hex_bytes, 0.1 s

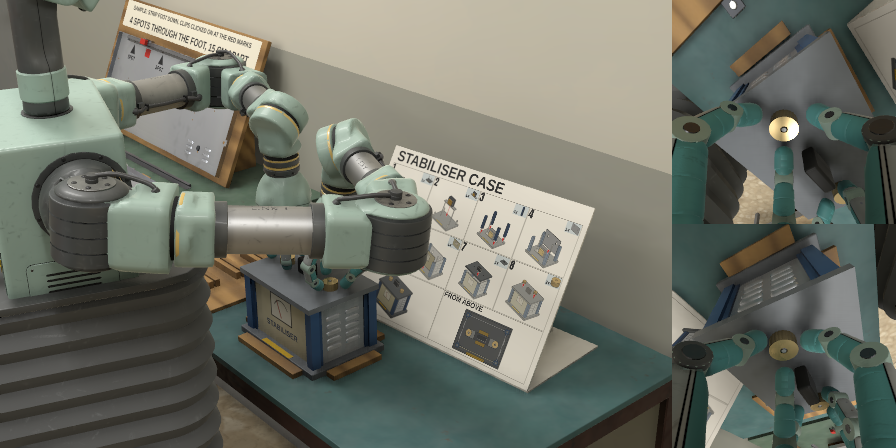R -31 763 1487, -12 98 16, -95 -17 28, 33, tips 0 -25 146, 21 12 147, -21 13 146. L -105 766 1582, 1 100 0, 86 -1 52, 43, tips 0 30 146, 25 -15 146, -25 -15 147. Base. Camera 909, -1 41 91, 100 3 0

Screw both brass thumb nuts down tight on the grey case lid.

800800800800800800C5080080080080080080080080080080C8038067FD7FE7F0B3E800800800800800800800800800800800800
